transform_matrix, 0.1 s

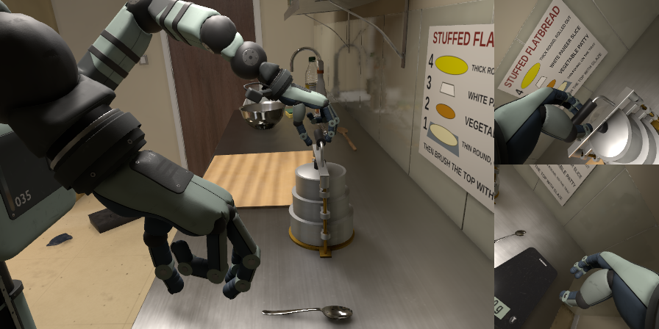R 474 -268 233, 0 0 -100, 100 0 0, 34, tips 12 16 105, 20 62 105, 6 63 105, -8 34 55. L 608 178 215, 18 0 -98, -98 0 -18, 25, tips 13 -21 105, 20 -58 105, 5 -58 105, -8 -33 56. Base. Camera 549 -501 418, -12 93 -35, 99 9 -9
right matrix: -0.002 1.000 -0.003 0.474 1.000 0.002 0.002 -0.268 0.002 -0.003 -1.000 0.233; gripper: 0.034; thumb: 0.012 0.016 0.105; index: 0.020 0.062 0.105; middle: 0.006 0.063 0.105; ring: -0.008 0.034 0.055
left matrix: -0.001 -0.984 0.177 0.608 -1.000 0.001 0.002 0.178 -0.003 -0.177 -0.984 0.215; gripper: 0.025; thumb: 0.013 -0.021 0.105; index: 0.020 -0.058 0.105; middle: 0.005 -0.058 0.105; ring: -0.008 -0.033 0.056
base: 0.000 0.000 0.000

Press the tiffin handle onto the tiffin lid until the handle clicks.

right matrix: -0.002 1.000 -0.001 0.474 1.000 0.002 0.002 -0.268 0.002 -0.001 -1.000 0.233; gripper: 0.033; index: 0.020 0.063 0.105
left matrix: -0.001 -0.985 0.174 0.607 -1.000 0.001 0.003 0.178 -0.003 -0.174 -0.985 0.215; thumb: 0.013 -0.021 0.104
